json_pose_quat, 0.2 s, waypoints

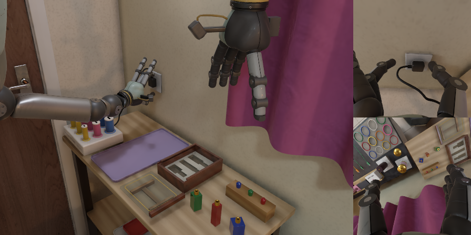R 529 -110 452, 0 0 -100, 0 100 0, 126, tips 0 -75 145, 23 74 147, 0 74 147, -23 74 147. L 492 553 213, 74 67 -1, -2 1 -100, 65, tips 0 42 145, 23 -102 129, 0 -41 146, -23 -103 129. Base. Camera 283 -573 673, 24 85 -47, 96 -27 0
{"right": {"position": [0.529, -0.110, 0.452], "rotation": [0.001, 0.000, -1.000, 0.001], "gripper": 0.126, "thumb": [0.000, -0.075, 0.145], "index": [0.023, 0.074, 0.147], "middle": [0.000, 0.074, 0.147], "ring": [-0.023, 0.074, 0.147]}, "left": {"position": [0.492, 0.553, 0.213], "rotation": [0.645, -0.647, 0.295, -0.281], "gripper": 0.065, "thumb": [0.000, 0.042, 0.145], "index": [0.023, -0.102, 0.129], "middle": [0.000, -0.041, 0.146], "ring": [-0.023, -0.103, 0.129]}, "base": [0.000, 0.000, 0.000]}

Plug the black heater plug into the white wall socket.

{"right": {"rotation": [0.001, 0.000, -1.000, 0.000]}, "left": {"position": [0.497, 0.514, 0.232], "rotation": [0.633, -0.633, 0.321, -0.309], "gripper": 0.064, "middle": [0.000, -0.040, 0.146]}, "base": [0.000, 0.000, -0.001]}
